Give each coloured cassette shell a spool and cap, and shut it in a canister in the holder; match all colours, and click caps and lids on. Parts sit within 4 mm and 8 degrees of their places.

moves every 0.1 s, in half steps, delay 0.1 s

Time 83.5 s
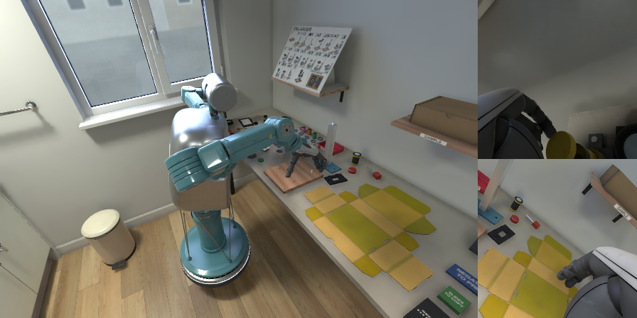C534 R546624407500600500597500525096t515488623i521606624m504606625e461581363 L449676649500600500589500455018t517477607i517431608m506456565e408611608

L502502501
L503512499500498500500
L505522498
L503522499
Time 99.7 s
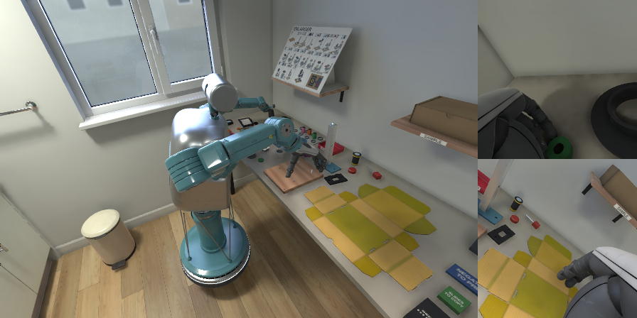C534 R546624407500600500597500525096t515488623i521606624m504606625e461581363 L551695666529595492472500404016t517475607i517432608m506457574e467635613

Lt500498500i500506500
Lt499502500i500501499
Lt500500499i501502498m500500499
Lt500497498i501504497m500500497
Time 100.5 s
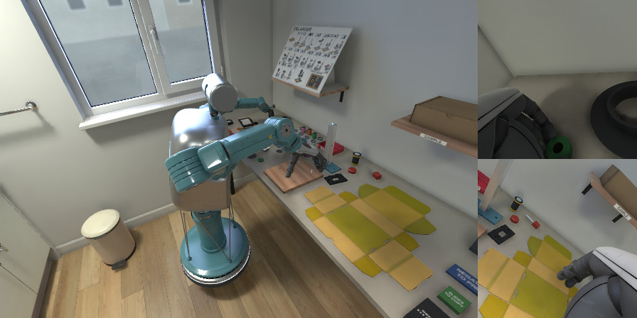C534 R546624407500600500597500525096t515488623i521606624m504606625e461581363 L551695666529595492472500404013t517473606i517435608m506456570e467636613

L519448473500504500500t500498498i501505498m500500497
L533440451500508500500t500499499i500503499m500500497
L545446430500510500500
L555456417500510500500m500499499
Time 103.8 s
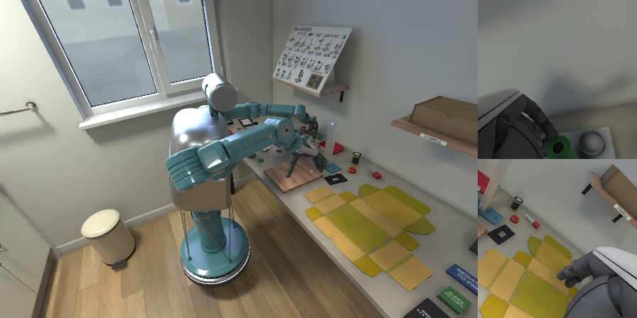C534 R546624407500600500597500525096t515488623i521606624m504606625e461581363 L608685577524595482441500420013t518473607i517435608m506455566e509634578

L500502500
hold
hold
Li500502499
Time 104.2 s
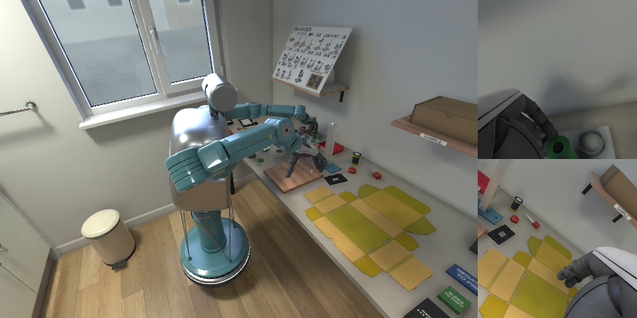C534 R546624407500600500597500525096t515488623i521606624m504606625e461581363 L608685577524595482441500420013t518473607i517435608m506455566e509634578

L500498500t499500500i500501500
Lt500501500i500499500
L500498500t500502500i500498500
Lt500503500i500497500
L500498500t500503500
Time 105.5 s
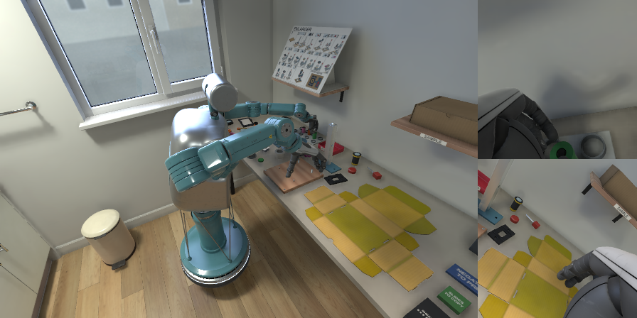C534 R546624407500600500597500525096t515488623i521606624m504606625e461581363 L608682577524595482441500420012t517473607i517434608m506456574e509633578

Lt500502500
Lt500500499i501504499m500500499
Lt500499500i500501500m500500501
L500502500t500498499i500502499m499500500
L500504500502498501500t500499500i499498500m500500501
L498508499i500499500
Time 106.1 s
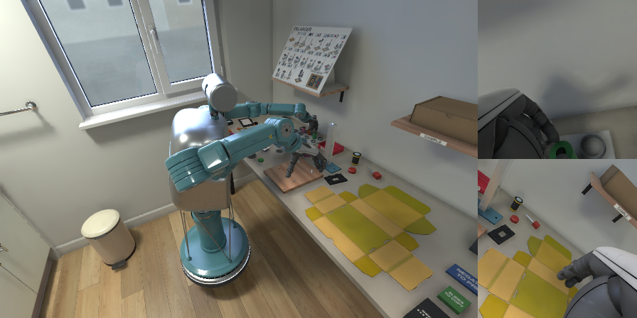C534 R546624407500600500597500525096t515488623i521606624m504606625e461581363 L608682577524595482441500420009t517471606i518437607m506456574e509633578

L497514501
L497524503
L497536503
L494546504499500502500
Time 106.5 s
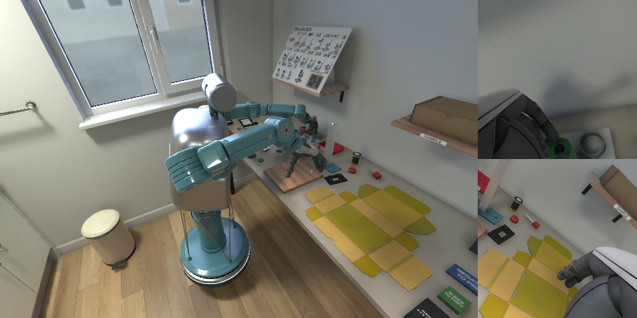C534 R546624407500600500597500525096t515488623i521606624m504606625e461581363 L608684577525595483441501419009t518470605i518436607m506456574e509634578

L494554504i499499502
L494554504t499499502i500500502m500500499
Lt499497501i500502501m500500497
Lt499495501i500505501
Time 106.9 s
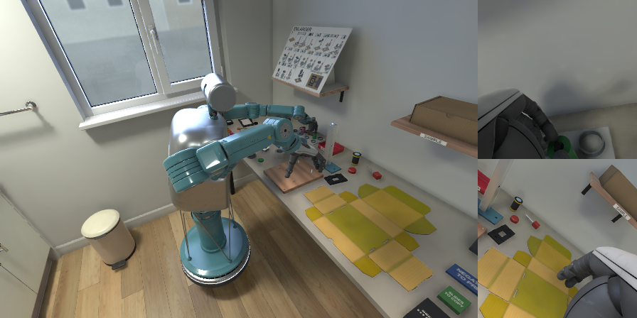C534 R545624406500600500597500525096t515488623i521606624m504606625e461581363 L608685577526595483441502419006t520468603i519437604m506456574e509635578

Lm500500497
Li499502503m500500497
L496528500t498500503m500500497
L498498499t498502504i500500504m500500497
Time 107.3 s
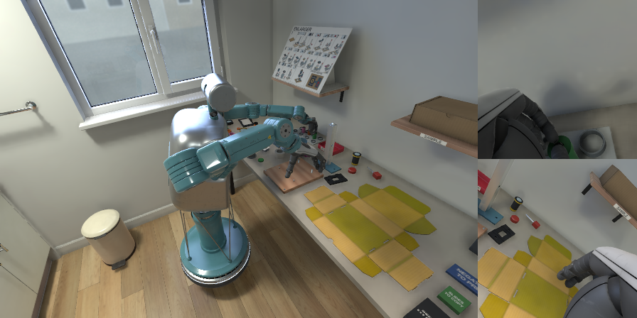C534 R546624407500600500597500525096t515488623i521606624m504606625e461581363 L608685577526595483441502419001t520464601i519440603m506456570e509635578

L499486497t498503503i499499503m500500497
L499486497t498504503i499498502
L501490498t499503502i499497501
L500496500t499506502i499494501m500500504
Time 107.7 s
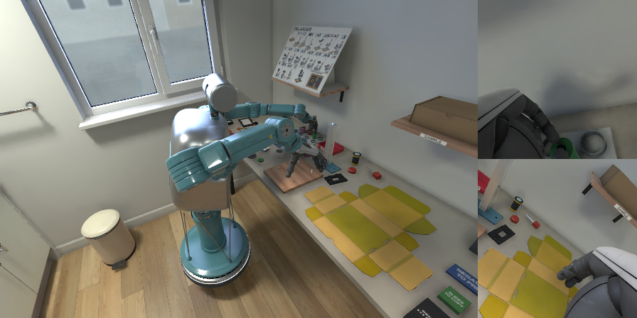C534 R546624407500600500597500525096t515488623i521606624m504606625e461582363 L608683577524596483441500419003t518466605i518440606m507456567e509634578

Lt499509502i499492501m500500506
Lt499508502i499493501m500500506
Lt500505500m500500504
Lt500502499i500498500
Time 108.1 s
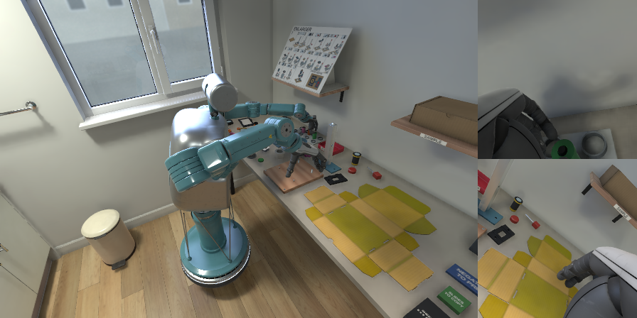C534 R546624407500600500597500525096t515488623i521606624m504606625e461581363 L608682577524596483441500419016t517475608i517432608m507456572e509634578

hold
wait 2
L501502498
hold
hold
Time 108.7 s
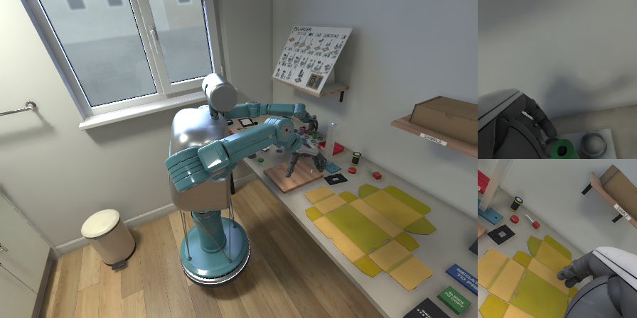C534 R546624407500600500597500525096t515488623i521606624m504606625e461581363 L608682577524596483441500419019t517477607i517430608m507457574e509634578

hold
L502500501
L504502501
L504510501
L502518501t500497500i500503500
L500516500t500495500i500505500
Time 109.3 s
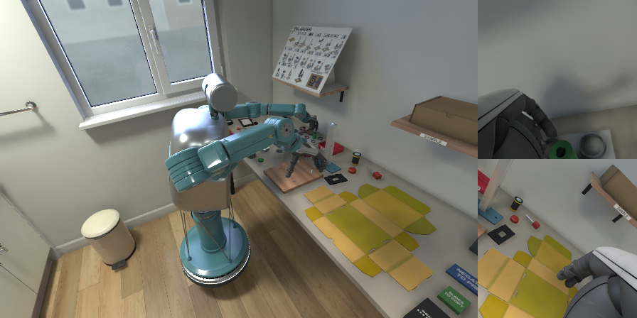C534 R546624407500600500597500525096t515488623i521606624m504606625e461581363 L608683577524596483441500419019t517477607i517430608m507457574e510634577

L500510500i500505500
Li501505500
Lt500502499i500501499
L500502500t500499498i501503498m500500499
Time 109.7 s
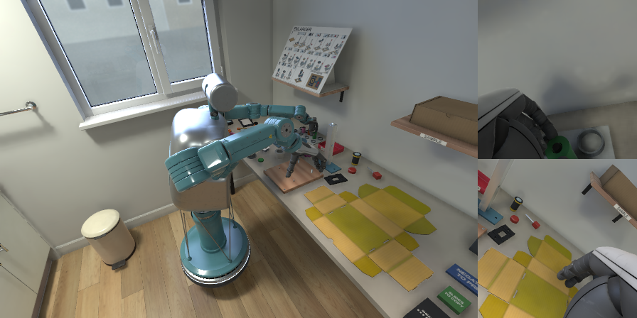C534 R546624407500600500597500525096t515488623i521606624m504606625e461581363 L608685577524596483441500419013t517473607i517434608m507457574e510635577

Lt501495498i501505497m500500497
Lt501494498i501506498
Lt500493498i501507498m500500497
Lm500500497
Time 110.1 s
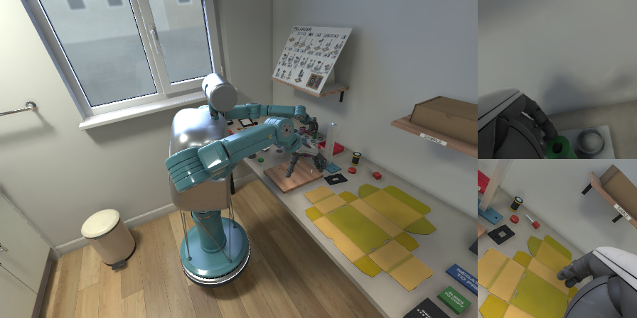C534 R546624407500600500597500525096t515488623i521606624m504606625e461581363 L608685577524596483441500419013t518473606i518434607m507456571e510635577

Lm500500497
Li501508497m500500497
L500500500
L500486500m500500497
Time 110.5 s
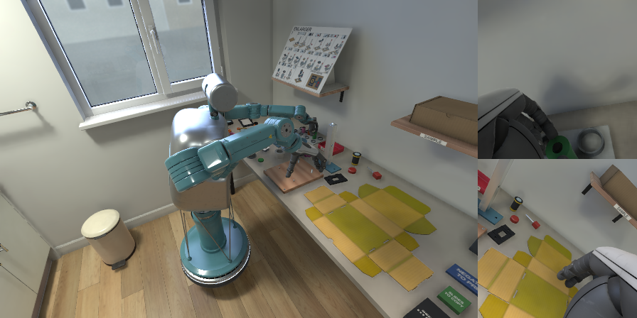C534 R546624407500600500597500525096t515488623i521606624m504606625e461581363 L608685577524596483441500419012t517473606i517434608m507456567e510635577

L497472501
L483460500500502500500m500500497e485478531
L462458498e473478552
L439454495500502500500e456480566
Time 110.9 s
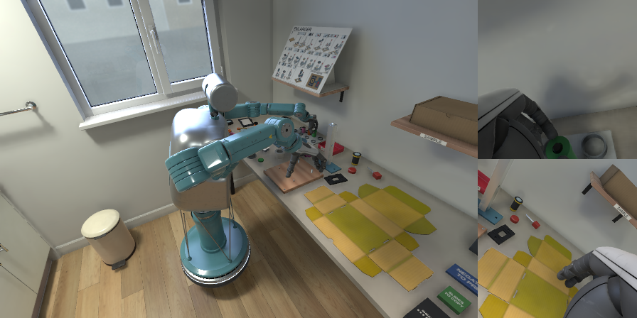C534 R546624407500600500597500525096t515488623i521606624m504606625e461581363 L607680577524596483441500420012t517473607i517434608m507456565e508633580

L421452494499504502500m500499499e445482573
L410450494e439482570
L408454493497504501500e440486562
L415458492e445484551
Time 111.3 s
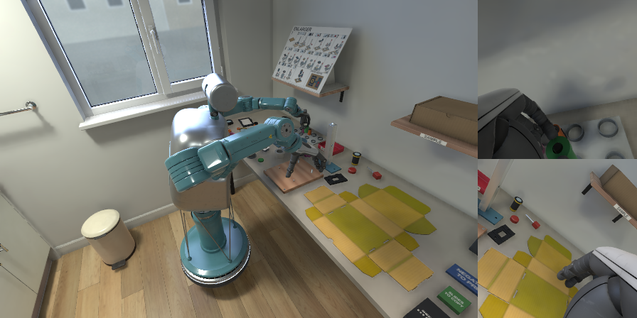C534 R546624407500600500597500525096t515488623i521606624m504606625e461581363 L591670576524596482439500421013t517473607i517434608m507456563e498629595

L427466494499504502500e454484540
L446474495
L465484497
L482492497
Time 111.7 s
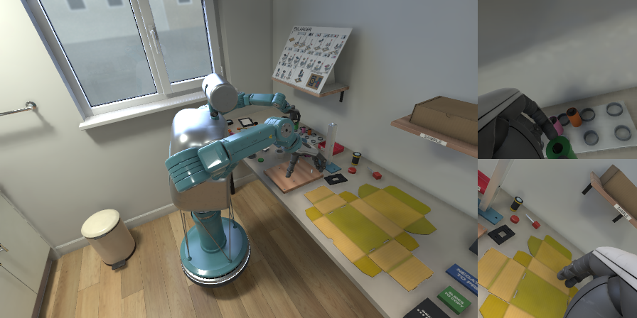C534 R546624407500600500597500525096t515488623i521606624m504606625e461582363 L575662574523595481437500422013t517473607i517434608m507455563e487625604

hold
hold
hold
B498498504
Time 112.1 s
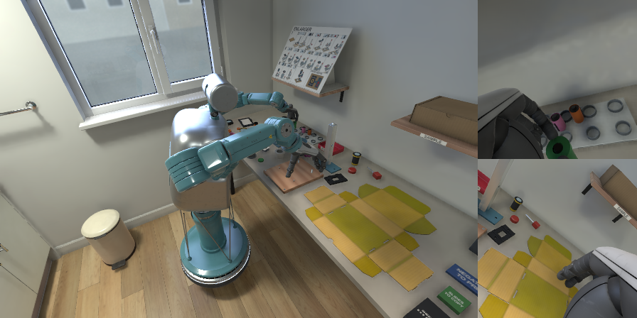C534 R546624407500600500597500525096t515488623i521606624m504606625e461582363 L574662574523596481437500422013t517473607i517434608m507455563e486625605

B494493515
B488486531
B482478546
B477473557
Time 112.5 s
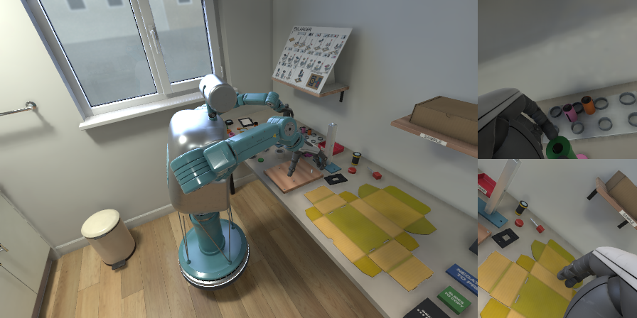C534 R548624410500600500595500531096t515488623i521606624m504606625e464581361 L564662579524596483442499418013t517473607i517434608m507455563e478625603

B475470564
L500500500 B474469567
B475469565
B478472558
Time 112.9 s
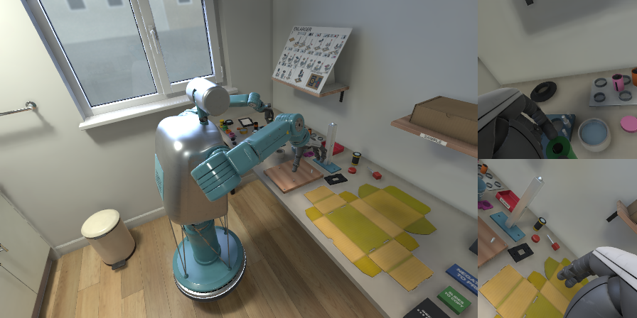C534 R552624418500600500587500550096t515488623i521606624m504606625e479581354 L534662587527596488460500408013t517473607i517434608m507455563e446625595

B482478548
B487485534
B493492518
hold
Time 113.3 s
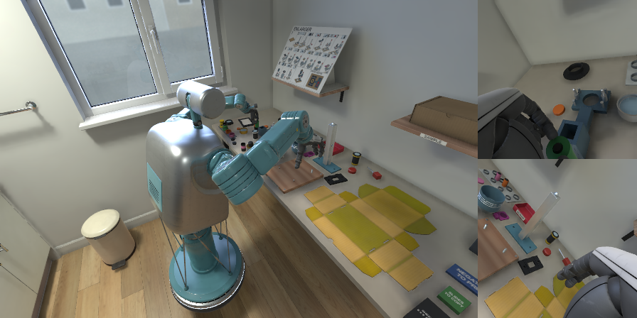C534 R554624424500600500579500561096t515488623i521606624m504606625e493581351 L514661589528596492473500404013t517473607i517434608m507455563e421625583

hold
hold
hold
hold
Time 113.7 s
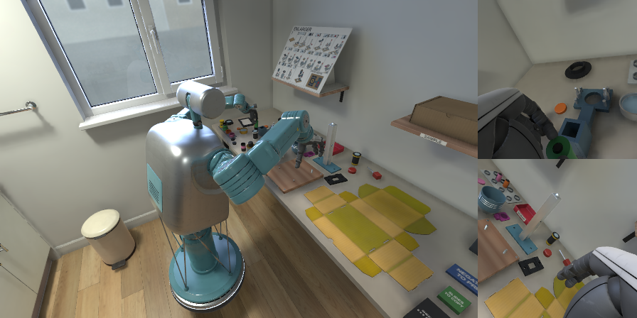C534 R554624425500600500579500561096t515488623i521606624m504606625e493582351 L514662590528596491472499404013t517473607i517434608m507455563e422625583

hold
L487500512
L469500524500502500500
L449500540
L434502551500504500500
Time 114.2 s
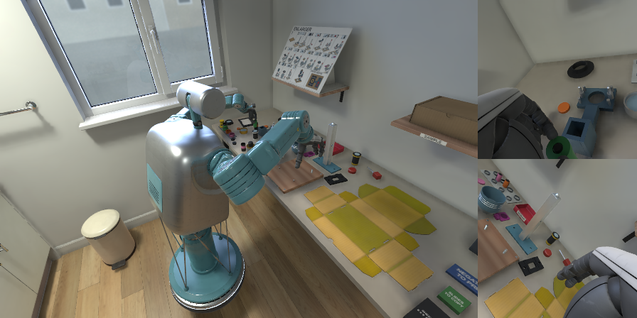C534 R554624425500600500579500561096t515488623i521606624m504606625e493582351 L511662592528596491472500404013t517473607i517434608m507455563e418626584

L423502562500504500500
L415502567500504500500
L414502569500504500500e411490492
L414504569500506500500
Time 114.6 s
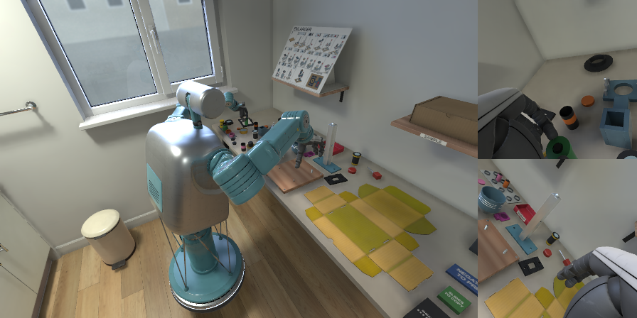C534 R554624425500600500579500561096t515488623i521606624m504606625e493582351 L495662604528596491469500405013t517473607i517434608m507455563e401626584

L413504571
L411506570500504500500
L414508569500504500500
L415510567500504500500
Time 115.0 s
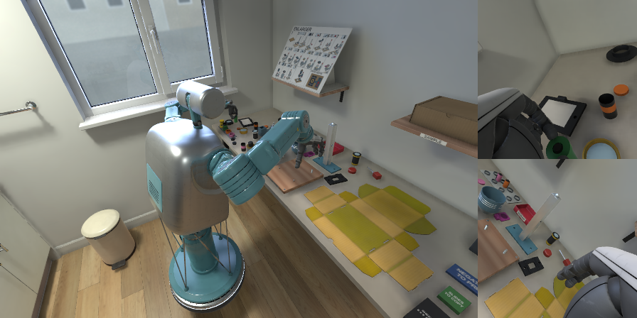C534 R554624425500600500579500561096t515488623i521606624m504606625e493581351 L477663619528596490466500406013t517473607i517434608m507455563e384624581

L423512562500504500500
L435514554500504500500
L455518538
L472518521502502501500
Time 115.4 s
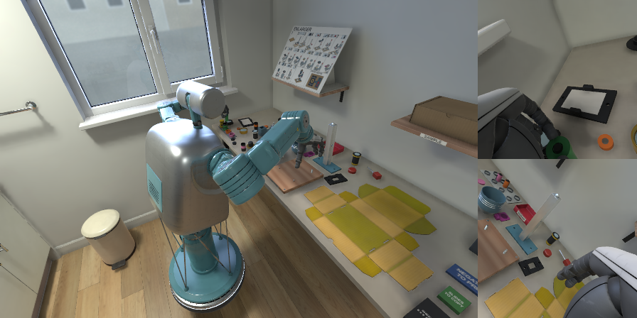C534 R554624425500600500579500561096t515488623i521606624m504606625e493581351 L459666634527595489463500407013t517473607i517434608m507455563e374624577

L488512508
L495504502
hold
hold
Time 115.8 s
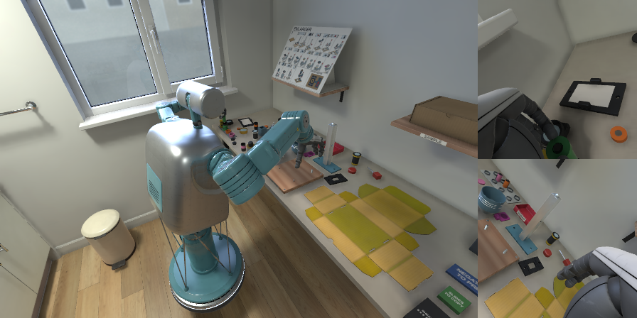C534 R554624425500600500579500561096t515488623i521606624m504606625e493581351 L457668635527596489462500407013t517473607i517434608m507455563e374624577

hold
hold
L502498501
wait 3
L499512502
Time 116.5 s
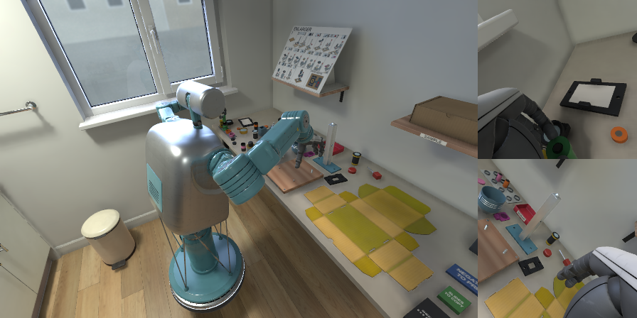C534 R554624425500600500579500561096t515488623i521606624m504606625e493581351 L457668635527596489462500407013t517473607i517434608m507455563e374624577

L499522502498500499500
L500526500
L500524500
L500524500
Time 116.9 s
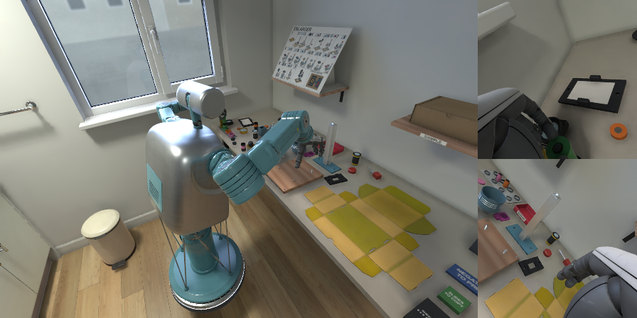C534 R554624425500600500579500561096t515488623i521606624m504606625e493581351 L457672636527595488462499407013t517473607i517434608m507455563e374624577

L500524500
L500526500
L500528500
L500522500
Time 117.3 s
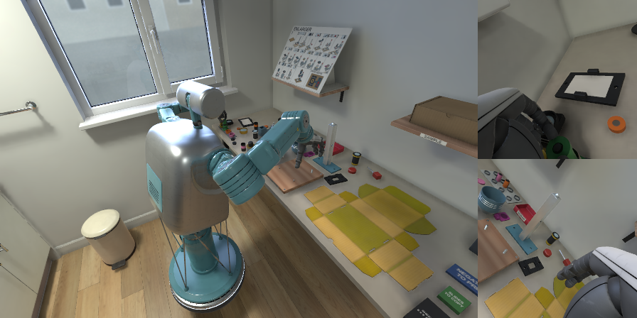C534 R554624425500600500579500561096t515488623i521606624m504606625e493581351 L457677636527595488462499407013t517473607i517434608m507455563e374625577

L500516500
L500508500
hold
hold
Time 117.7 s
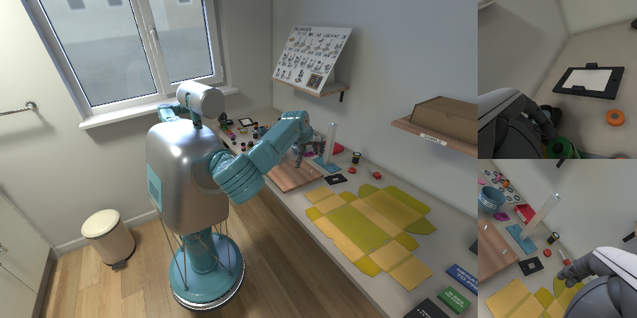C534 R554624425500600500579500561096t515488623i521606624m504606625e493581351 L457680636527595488462499407013t517473607i517434608m507455563e375626577

L500502500t500497499i501504498
Lt500499500i500501500
Lt500501500i500499500
Lt500502500i500498500
L500498500t500503500i500497500
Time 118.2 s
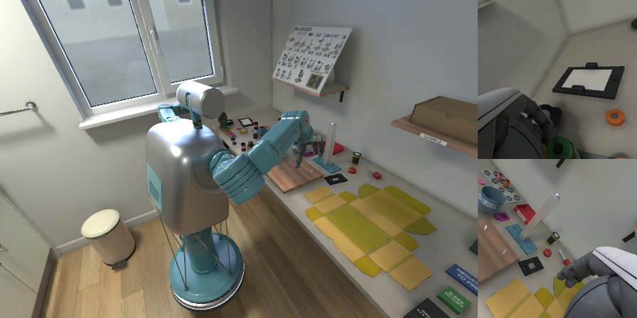C534 R554624425500600500579500561096t515488623i521606624m504606625e493581351 L457681636527595488462500407013t517473607i517434608m507455563e375626577

L500494500t500503500i500497500
L502482501i499497500m500501504
L504472500m500501506
L520472497501502503500m500500506
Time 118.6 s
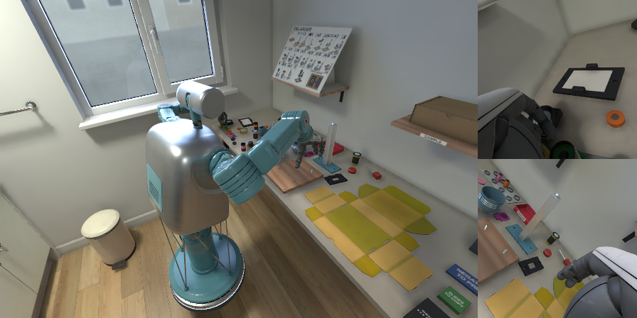C534 R554624425500600500579500561096t515488623i521606624m504606625e493581351 L457679636527595488462500407018t517476607i517430608m507456564e375626577

L543478496504506506500t499502500i500498500m500500506
L569486495505510509500t499503500i500497500m500500505e556502522
L587490494506512511500m500500504
L598492492506512513500
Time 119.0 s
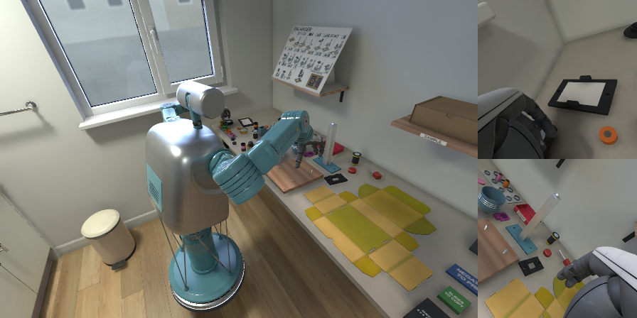C534 R554624425500600500579500561096t515488623i521606624m504606625e493581351 L465674635524597489459500409021t517478607i517428608m507456572e381626580

L603498492506512513500
L605500491507512514500
L605502491510512513500
L605504491508512512500
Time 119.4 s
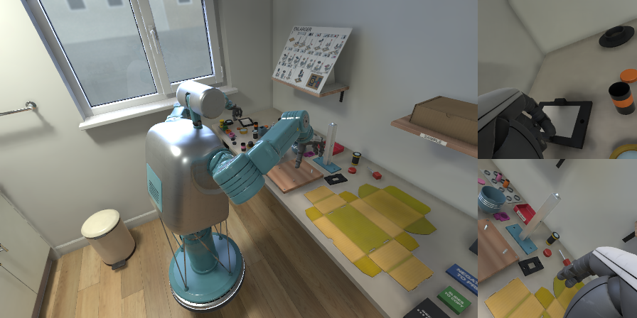C534 R554624425500600500579500561096t515488623i521606624m504606625e493581351 L489674633512599492449499414023t516480607i517426608m507456574e408628584

L601508491508512512500e610496490
L589512493509512510500e599496484
L574514493508510507500e585500481
L552518495506506507500
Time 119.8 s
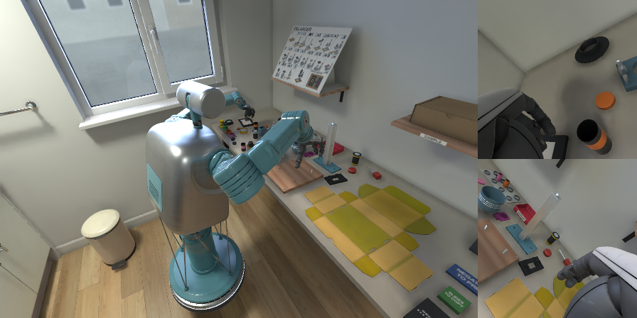C534 R554624425500600500579500561096t515488623i521606624m504606625e493581351 L507675632504600497443500418023t516480607i517426608m507456574e425627582

L531516497505504504500
L513512499
hold
hold
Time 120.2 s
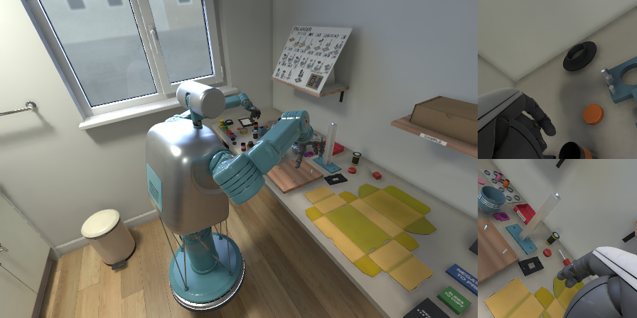C534 R554624425500600500579500561096t515488623i521606624m504606625e493581351 L515678631500600500440500420023t516480607i517426608m507456574e434628579

hold
hold
hold
L499500502
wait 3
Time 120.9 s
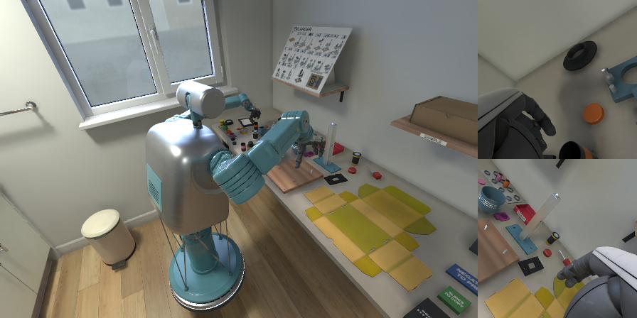C534 R554624425500600500579500561096t515488623i521606624m504606625e493581351 L515678631500600500440500420023t516480607i517426608m507456574e434628579

L498510499500502500500
L498520499
L497528501
L499530502t500497500i500503500
L500526500t501494500i501506500
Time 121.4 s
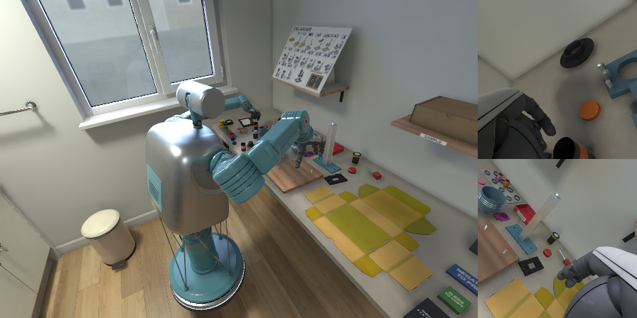C534 R554624425500600500579500561096t515488623i521606624m504606625e493581351 L514682631500600500439500421023t516480607i517426608m507456574e434630579

L500518500
L500508500i501506500
Lt500503499i500501499
L501504498t500501499i500503498m500500499
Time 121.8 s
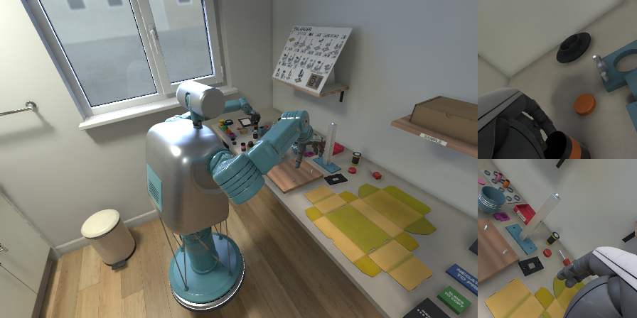C534 R554624425500600500579500561096t515488623i521606624m504606625e493581351 L514686631501600500439500421016t517475607i518432608m507456574e434632579

Lt500497499i500504498m500500497
Lt500495499
Lt500494499i501505499m500500497
L500498500i501506499m500500497
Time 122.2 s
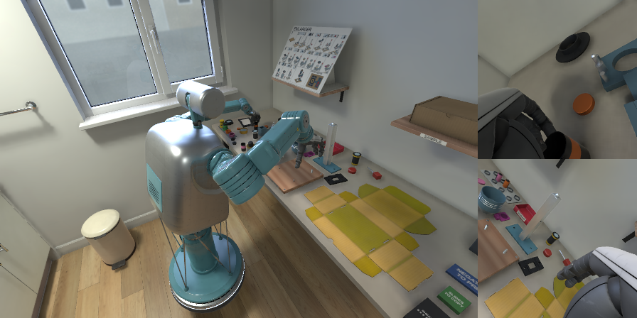C534 R554624425500600500579500561096t515488623i521606624m504606625e493581351 L514686631500600500439500421016t517475606i517433607m507456571e434632579

L497484501500502500500m500500497
L491466501500504500500i501506498m500500497
L469448496500506500500m500500497
L445442491500510500500
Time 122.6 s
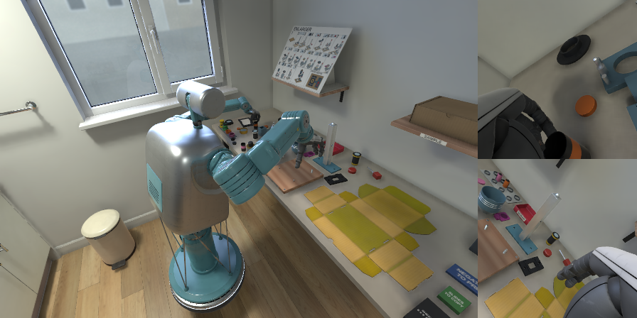C534 R554624425500600500579500561096t515488623i521606624m504606625e493581351 L514683631500600500438500422015t517475607i517433608m507456568e433631580

L421450488500512500500m500500497e402474525
L405460483500512500500
L395472482499514502500
L391480482497514501500m500499498
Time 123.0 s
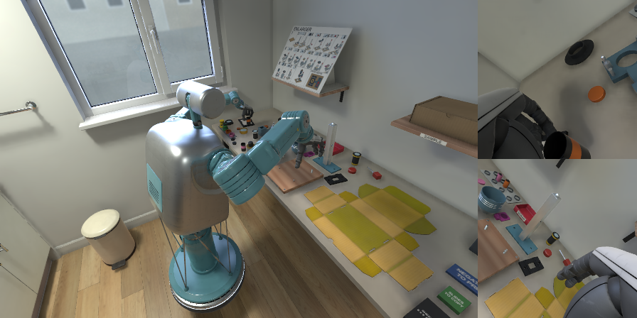C534 R554624425500600500579500561096t515488623i521606624m504606625e493581351 L498672629500600501432501427015t517475607i517433608m507456564e413626584

L391492482497514501500
L393502483497514501500
L403514483499512502500
L421522488500510500500
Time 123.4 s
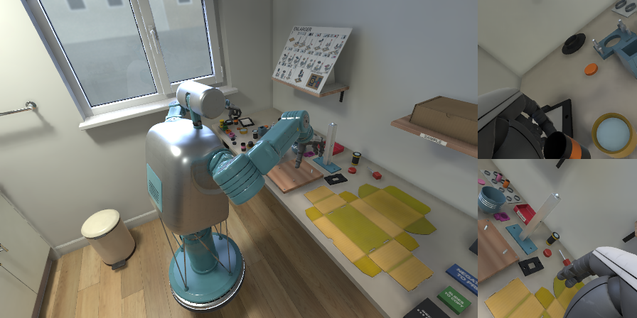C534 R554624425500600500579500561096t515488623i521606624m504606625e493581351 L475670625500600500425500434016t517475607i517433608m507455562e389625583

L449528492498508499500
L474528496497506501500
L490518498
hold
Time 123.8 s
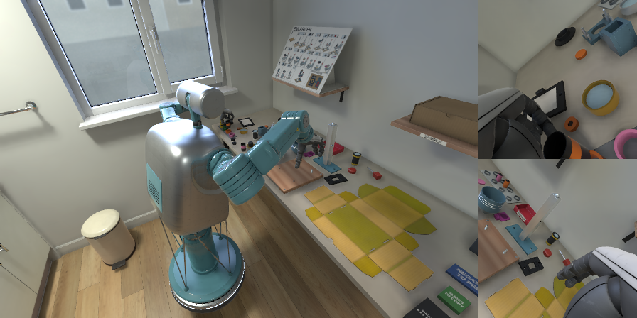C534 R554624425500600500579500561096t515488623i521606624m504606625e493581351 L463676623500600500421500439016t517475607i517433608m507455562e378625579

hold
hold
L500510500
L498520499501500498500
